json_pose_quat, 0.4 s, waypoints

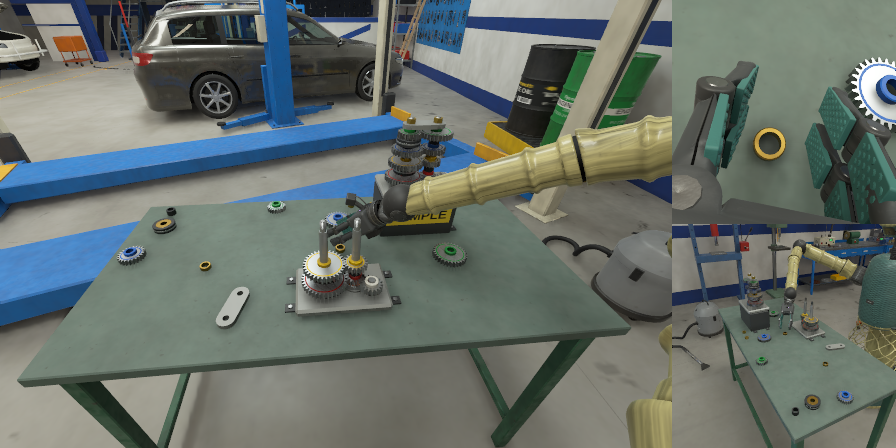R 813 -162 67, 53 52 -67, 70 -72 -1, 48. Base. Head -11 35. Camera 136 -18 583, 80 -16 -58, -20 -98 0
{"arm": {"position": [0.813, -0.162, 0.067], "rotation": [0.156, -0.847, -0.342, -0.377], "gripper": 0.048}, "base": [0.000, 0.000, 0.000], "head": [-0.198, 0.615]}

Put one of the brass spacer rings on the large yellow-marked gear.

{"arm": {"position": [0.812, -0.163, 0.033], "rotation": [0.154, -0.847, -0.338, -0.379]}, "head": [-0.193, 0.615]}
